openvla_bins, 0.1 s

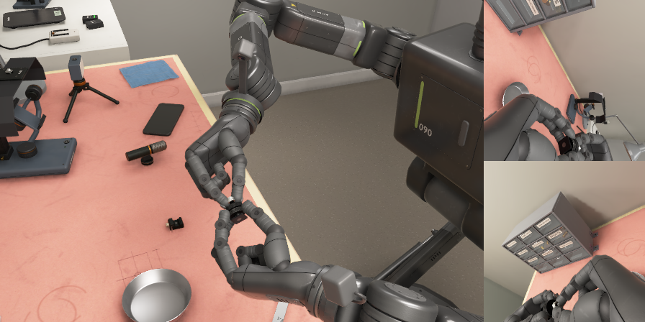R -18 48 608, 32 76 -56, -94 30 -13, 0, tips 15 37 124, 16 53 126, 7 45 63, -10 43 56, -22 42 51. L -6 71 586, -33 -72 61, 84 -52 -15, 15, tips 15 -30 124, 23 -58 125, 6 -60 125, -10 -43 56, -22 -42 51. Camera 616, 0 -81 -58

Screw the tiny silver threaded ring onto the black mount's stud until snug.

128 128 128 128 128 128 0 127 124 130 127 131 130 128 128 128 128 128 128 128 128 128 128 128 128 128 128 128 1 128 128 128 128 128 128 128 128 128 128 128 128 128 128 128
